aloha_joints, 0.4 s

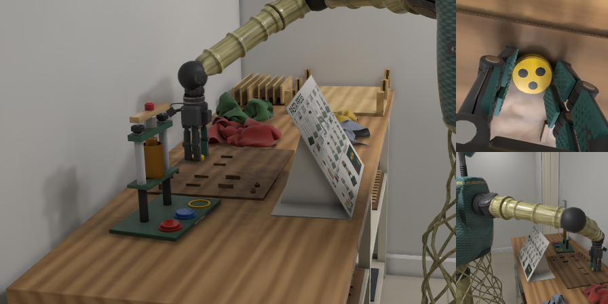R joints 120 91 34 97 -95 -64 55, 524 -744 31, 0 0 -100, -74 -67 0, 41. Torso joints 817. Base. Camera 1359 1244 643, -41 -87 -27, -90 44 -4
[2.090, 1.594, 0.597, 1.688, -1.656, -1.123, 0.960, 0.37, 0.817, 0.000, 0.000, 0.000]

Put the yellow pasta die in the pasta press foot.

[2.118, 1.624, 0.632, 1.708, -1.668, -1.190, 0.956, 0.28, 0.817, 0.000, 0.000, 0.000]
